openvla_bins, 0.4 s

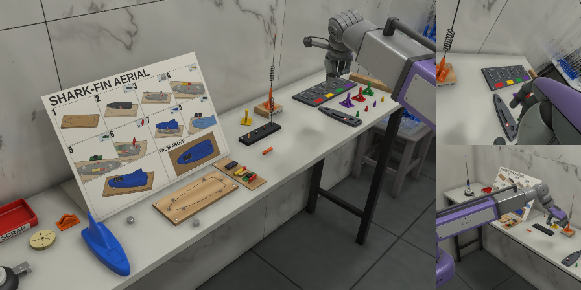R 324 -178 1157, -1 85 52, 27 -50 83, 29, tips 15 14 112, 16 81 113, 6 36 85, -9 31 77, -18 32 69. Base. Camera 629, 0 -84 -54

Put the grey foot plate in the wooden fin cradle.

178 138 189 126 190 169 91 128 123 127 127 133 127 128 129 131 128 128 131 128 129 130 128 128 128
